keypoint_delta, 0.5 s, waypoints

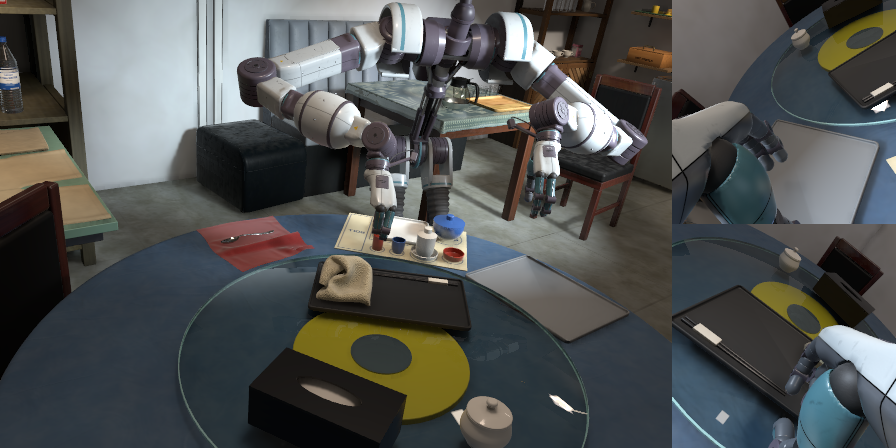R 181 681 1383, 0 100 1, 1 1 -100, 17, tips 24 32 133, 25 85 135, 9 55 93. L 602 588 1472, 0 100 -1, 4 1 100, 77, tips 21 -9 153, 30 -106 155, 6 -106 155. Base. Camera 794, 4 43 90, 100 -9 0

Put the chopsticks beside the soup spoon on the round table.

R601534416503500494496499503t500500500i500500500m500500500 L500500500500501505500501496t500500500i500500500m500500500
